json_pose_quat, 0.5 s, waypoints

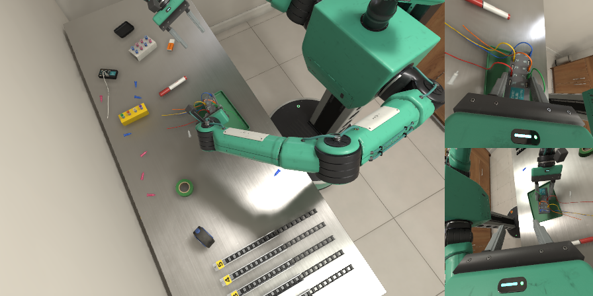R 501 -322 292, -28 66 -70, 90 -8 -43, 62. L 545 -163 74, -45 -62 -64, -88 19 44, 49. Base. Camera 782 293 988, -18 -33 -93, -82 57 -4
{"right": {"position": [0.501, -0.322, 0.292], "rotation": [0.376, -0.728, -0.565, -0.100], "gripper": 0.062}, "left": {"position": [0.545, -0.163, 0.074], "rotation": [0.418, 0.632, -0.648, 0.071], "gripper": 0.049}, "base": [0.000, 0.000, 0.000]}

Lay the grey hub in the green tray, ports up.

{"left": {"position": [0.539, -0.162, 0.066], "rotation": [0.392, 0.617, -0.671, 0.124], "gripper": 0.040}}
